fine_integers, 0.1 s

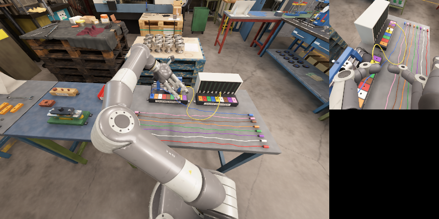R 603 169 225, 24 -68 -70, -93 -37 4, 15, tips 0 -20 158, 30 125 157, 0 18 160, -30 122 159. Base. Camera 16 167 676, 63 9 -77, 14 -99 0
60303,16888,22489,21040,-14013,8520,1547,0,-2037,15801,3034,12462,15682,0,1840,15985,-3034,12217,15929,0,0,0

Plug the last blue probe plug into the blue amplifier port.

60107,10825,22260,20725,-14372,8098,1567,0,-2059,15826,3034,12426,15722,0,1852,15978,-3034,12504,15649,2,0,-4
